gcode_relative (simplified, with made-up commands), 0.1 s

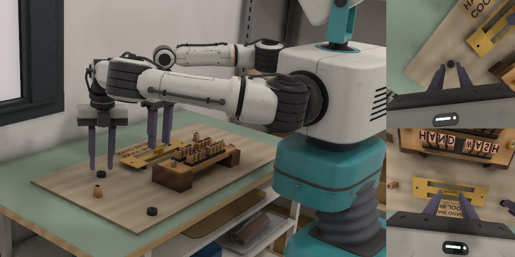R 565 44 60, 0 0 -100, -8 100 0, 54. L 566 264 45, 0 0 -100, -56 -83 0, 36. Base. Camera -451 1110 615, 61 -73 -32, -75 -66 8

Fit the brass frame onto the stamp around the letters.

G4 P0
